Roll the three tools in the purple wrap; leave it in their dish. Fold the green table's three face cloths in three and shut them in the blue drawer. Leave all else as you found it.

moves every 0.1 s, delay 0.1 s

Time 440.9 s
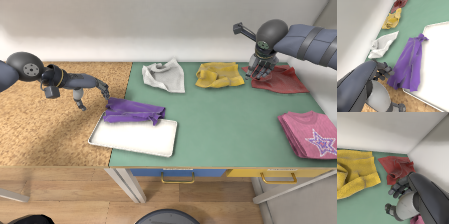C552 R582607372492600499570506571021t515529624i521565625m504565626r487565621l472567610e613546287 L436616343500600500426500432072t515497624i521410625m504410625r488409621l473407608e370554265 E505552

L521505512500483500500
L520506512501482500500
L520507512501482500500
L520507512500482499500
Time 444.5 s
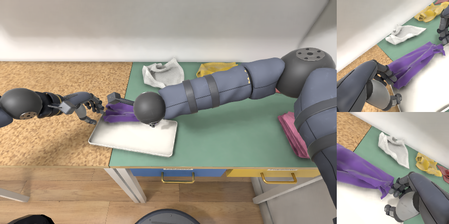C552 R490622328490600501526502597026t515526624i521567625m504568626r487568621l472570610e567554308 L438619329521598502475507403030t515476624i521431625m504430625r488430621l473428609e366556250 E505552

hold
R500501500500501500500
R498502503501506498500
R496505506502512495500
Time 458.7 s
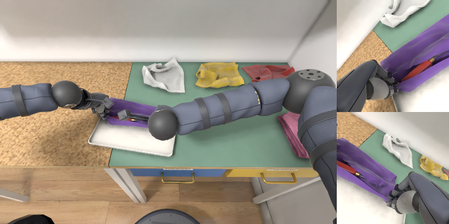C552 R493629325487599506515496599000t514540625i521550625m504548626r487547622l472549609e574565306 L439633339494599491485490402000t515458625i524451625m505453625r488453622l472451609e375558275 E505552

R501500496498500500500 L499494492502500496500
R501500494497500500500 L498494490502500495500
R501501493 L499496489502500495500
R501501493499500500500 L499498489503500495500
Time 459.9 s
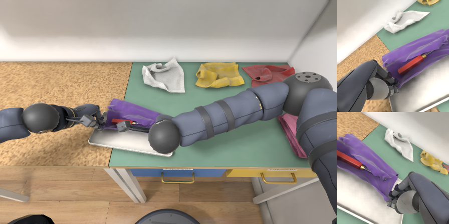C552 R494630314487599502516500599000t514540625i521550626m504548626r487547622l472549609e574567305 L439630324513599501485503401000t515458625i524451625m505453625r488453622l472451609e367558253 E505552

hold
R500500500 L500500500500500500500
hold
hold
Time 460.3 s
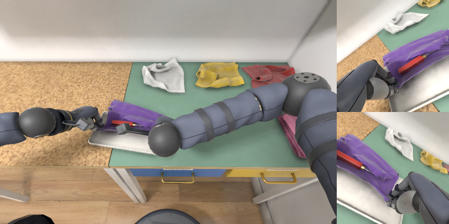C553 R494630314487599502516500599000t514540625i521550626m504548626r487547622l472549609e574567305 L439630323514599501485503401000t515458625i524451625m505453625r488453622l472451609e366558252 E505552

hold
hold
R500500497 L500500497
R500500493 L500500493
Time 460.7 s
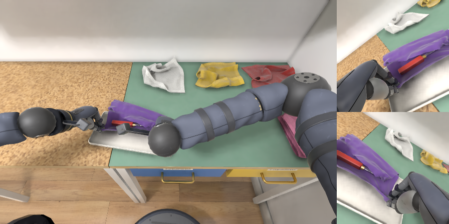C553 R494630313487599502516500599000t514540625i521550626m504548626r487547622l472549609e574567305 L439630323514599501485503401000t515458625i524451625m505453625r488453622l472451609e366558252 E505552

R500500491 L499500491
R499499492 L499499492
R499499492 L499500492
R500500493 L499500492
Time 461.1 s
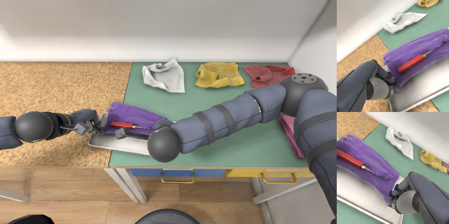C552 R494630310487599502516500599000t514540625i521550626m504548626r487547622l472549609e572568306 L438630319514599501485503401000t515458625i524451625m505453625r488453622l472451609e366558249 E505552

R500501493 L500500492
R500500492 L500499492
R500500492 L499500492
R500500492 L499500492
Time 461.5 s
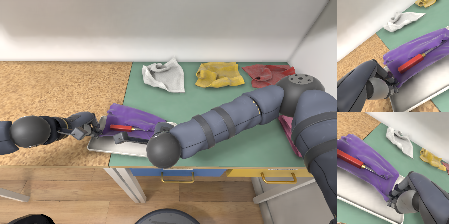C552 R494630307487599502516500599000t514540625i521550626m504548626r487547622l472549609e571568306 L438630316514599501485503401000t515458625i524451625m505453625r488453622l472451609e365557246 E505552

R500500492 L500500492
R500500493 L500500493
R500500495 L500500496
hold
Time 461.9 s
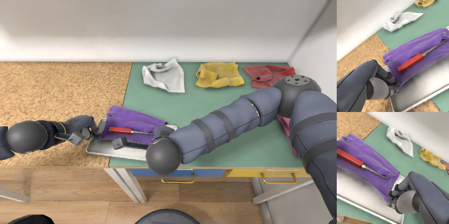C552 R494630304487599502516500599000t514540625i521550626m504548626r487547622l472549609e570569306 L438630313514599501485503401000t515458625i524451625m505453625r488453622l472451609e365557244 E505552

hold
hold
hold
hold
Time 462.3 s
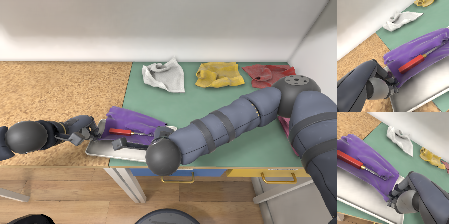C552 R494630304487599502516500599000t514540625i521550626m504548626r487547622l472549609e570569306 L438630313514599501485503401000t515458625i524451625m505453625r488453622l472451609e365557244 E505552

hold
R501502501499500498500 L503502499500500503500
R502504501499500496500 L507504499500500506500
R503504501499500495500 L508505500500500507500
R502505500499500495500 L506505501500500507500
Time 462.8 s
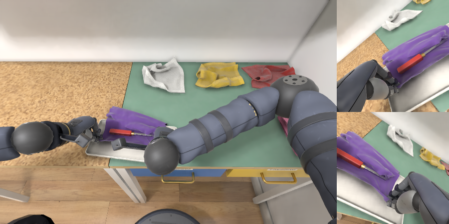C552 R495632304492600501516500599000t514540625i521550626m504548626r487547622l472549609e569569306 L440632313507600501484502401000t515458625i524451625m505453625r488453622l472451609e366558250 E505552

R501505500 L504505500500500505500
R501505500500500498500 L503505500500500503500
R501505500 L502505500
R501505500 L501505500
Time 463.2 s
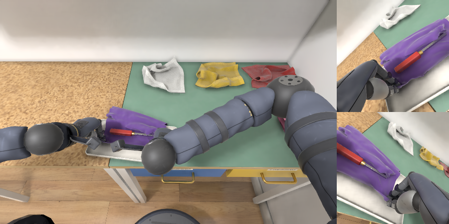C552 R495634304495600501516500599000t514540625i521550626m504548626r487547622l472549609e567570306 L441634314502600501484501401000t515458625i524451625m505453625r488453622l472451609e367560255 E505552

R501505500 L500505500
R501505500 L500505500e501499504
R501504500 L500504500e501498504
hold
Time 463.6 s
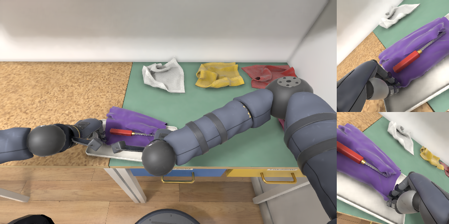C552 R495635305495600501516500599000t514540625i521550626m504548626r487547622l472549609e567570306 L441635314502600502484502401000t515458625i524450626m505453625r488453622l472451609e367560256 E505552

hold
R501503501 L500503501
R501501501 L500502502
R501501502
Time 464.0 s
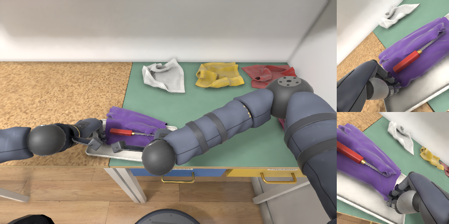C552 R495635305495600501516500599000t514540625i521550626m504548626r487547622l472549609e568570306 L441635314502600501484501401000t515458625i524450626m505453625r488453622l472451609e367559257 E505552

R501502503 L500501503
R500501504 L499501505
R500501505 L500501506
R500502506 L500501506
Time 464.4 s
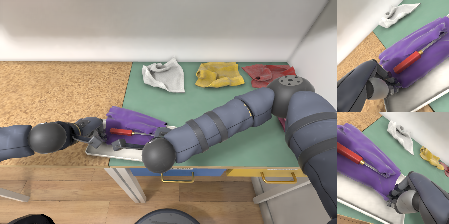C552 R495635306496600501516500599000t514540625i521550626m504548626r487547622l472549609e568569306 L441635315502600501484501401000t515458625i524450626m505453625r488453622l472451609e368559257 E505552

R500501506 L500501507
R500501507 L500501509
R500502508 L500501510
R500502509 L499501511
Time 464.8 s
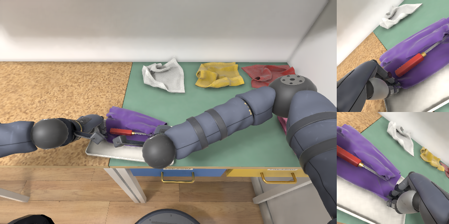C552 R495635308496600501516500599000t514540625i521550626m504548626r487547622l472549609e569569306 L441635318502600501484501401000t515458625i524450626m505453625r488453622l472451609e368559259 E505552

R500501509 L499501511
R500501510 L500501513
R500502510 L500501513
R500502507 L500501509
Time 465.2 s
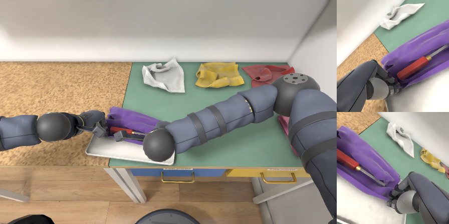C552 R495635312496600501516500599000t514540625i521550626m504548626r487547622l472549609e569568306 L441635323502600501484501401000t515458625i524450626m505453625r488454622l472451609e369559261 E505552

hold
L499501501
hold
hold
hold
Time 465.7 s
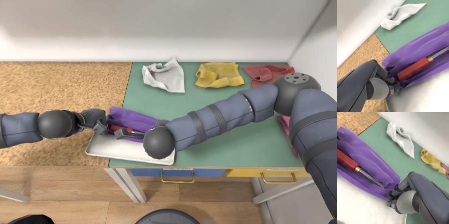C552 R495635313495600501516500599000t514540625i521550626m504548626r487547622l472549609e570568306 L441635324502600501484501401000t515458625i524450626m505453625r488454622l472451609e369559263 E505552

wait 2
R501498500500499503500 L499498500500500499500
R501494498501498506500 L498494498500500497500
R501493497501498507500 L499492496500500496500t502479492i496512495
R501493495501498507500 L499493495500500497500t502485495i496509496m500503498
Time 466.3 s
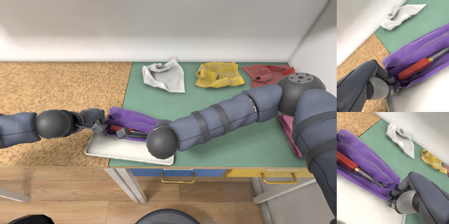C553 R495633312490599501514500599000t514540625i521550626m504548626r487547622l472549609e574567305 L441633323505600501485502401000t515458625i524450626m505453625r488454622l472451609e368559259 E505552

R501494494501497507500 L498495494500500497500t501487496i497508497m500503499
R501495493501497507500 L497496492500500496500
R500496492501497507500 L497497490500500497500
R499496490501497507500 L497497488500500497500t503485495
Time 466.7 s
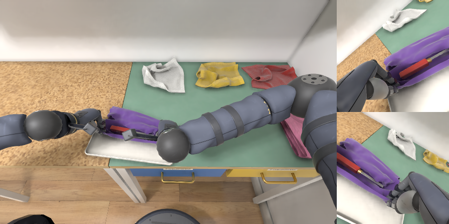C553 R495631310480598502510500600000t514540625i521550625m504548626r487547622l472549609e580568304 L440631320510600501485503401000t513458625i522450626m504452626r488454622l472451609e367558253 E505552

R499497489500497507500 L496498486500500497500i498509497
R499498488500497507500 L496499486500500497500
L498500491t503484494i498510496
R500500497 Lm500504497
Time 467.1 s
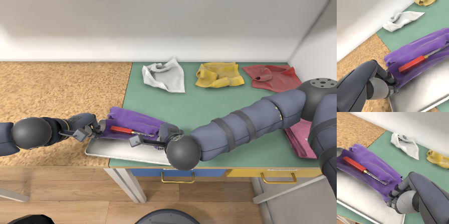C552 R494630306471596501506500600000t514540625i521550625m504548626r487547622l472549609e583569303 L439631315513599501485503401000t514458625i522450626m504452626r488454622l472451609e365557247 E505552

Lt503483494
Lm500504498
Li497510496
Lt502487496i498507497m500501499r499496500l499497500
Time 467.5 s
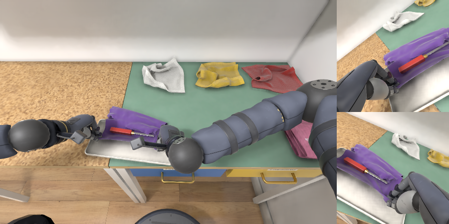C553 R494630305470595501505500600000t514540625i521550625m504548626r487547622l472549609e583569303 L438631315514599501485503401000t514458625i523450626m504453625r488454622l472451609e365557246 E505552

Lt502500499i499496500m500491500r499489501l500493500
Lt502512499i499486500m500486500r499479502l499484501
Lt503514499i499484500m500486500r500486500l500485500
Lt501516499i499486499m501488500r501493499l500491500
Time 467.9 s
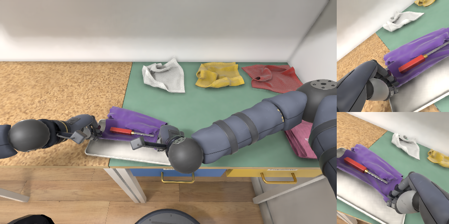C552 R494630305470595501505500600000t514540625i521550625m504548626r487547622l472549609e583569303 L438631315514599501485503401006t515463624i521441626m503442625r487438623l472440610e365557246 E505552

Lt500508500i500494500r501496499l501493499
Li500499500
hold
Ll500499500
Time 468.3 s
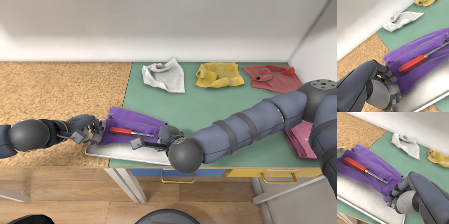C552 R494630305470595501505500600000t514540625i521550625m504548626r487547622l472549609e583569303 L438631315514599501485503401026t515474624i521432625m504433625r488432622l473430609e365557246 E505552

hold
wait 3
L495494500
L490489502
L491487504
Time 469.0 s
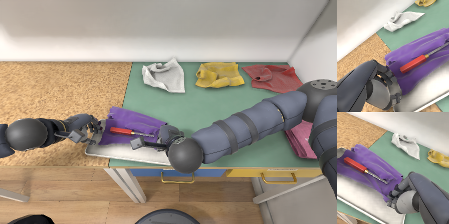C553 R494630305470595501505500600000t514540625i521550625m504548626r487547622l472549609e583569303 L436628315514599501485503401026t515474624i521433625m504433625r488432622l473430609e365557243 E505552

L495487508
L499487516
L501488524
L503488533
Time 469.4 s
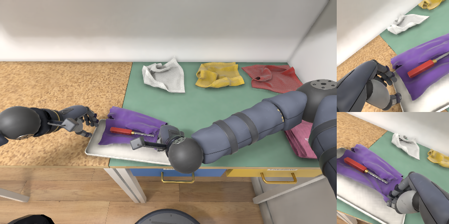C552 R494630305470595501505500600000t514540625i521550625m504548626r487547622l472549609e583569303 L435623320514599501485503401026t515474624i521433625m504433625r488432622l473430609e365556243 E505552

L505488536
L504492524
L502497508501500500500
hold
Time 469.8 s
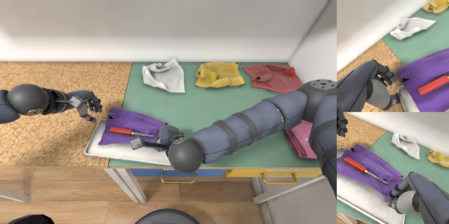C553 R494630305470595501505500600000t514540625i521550625m504548626r487547622l472549609e583569302 L436620332514599501485503401026t515474624i521433625m504433625r488432622l473430609e367556254 E505552

hold
hold
L500501500
L500501500
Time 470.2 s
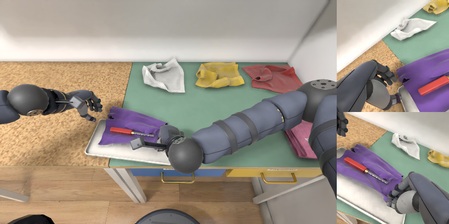C553 R494630305470595501505500600000t514540625i521550625m504548626r487547622l472549609e583569303 L436620332514599502485504401026t515474624i521433625m504433625r488432622l473430609e367556254 E505552

L499501500
hold
hold
hold
L502500501502507501500t500501500i500499500m500498500r500499500l500499500
